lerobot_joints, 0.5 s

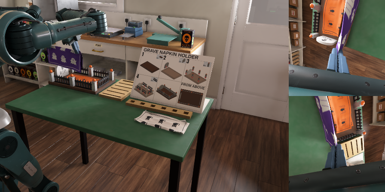R joints 95 22 -94 92 75 -81 -18, 539 -51 258, 36 0 -93, 93 0 36, 2. L joints 92 38 -90 101 72 -82 -25, 537 146 260, 37 0 -93, -93 0 -37, 2. Torso joints 460. Base. Camera -550 -964 634, 82 38 -42, 43 -90 2
{"right_j1.pos": 95.4, "right_j2.pos": 21.8, "right_j3.pos": -93.9, "right_j4.pos": 92.4, "right_j5.pos": 74.7, "right_j6.pos": -81.2, "right_j7.pos": -17.7, "right_grip.pos": 2, "left_j1.pos": 92.2, "left_j2.pos": 37.9, "left_j3.pos": -89.6, "left_j4.pos": 101.2, "left_j5.pos": 72.3, "left_j6.pos": -81.9, "left_j7.pos": -25.4, "left_grip.pos": 2, "t1.pos": 459.6, "forward.pos": 0.0, "left.pos": 0.0, "turn_left.pos": 0.0}

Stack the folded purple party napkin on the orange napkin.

{"right_j1.pos": 94.9, "right_j2.pos": 19.0, "right_j3.pos": -95.7, "right_j4.pos": 83.1, "right_j5.pos": 67.2, "right_j6.pos": -74.1, "right_j7.pos": -21.6, "right_grip.pos": 0, "left_j1.pos": 93.0, "left_j2.pos": 34.1, "left_j3.pos": -92.6, "left_j4.pos": 91.7, "left_j5.pos": 65.7, "left_j6.pos": -73.6, "left_j7.pos": -28.2, "left_grip.pos": 0, "t1.pos": 453.6, "forward.pos": -0.1, "left.pos": -0.2, "turn_left.pos": 0.0}
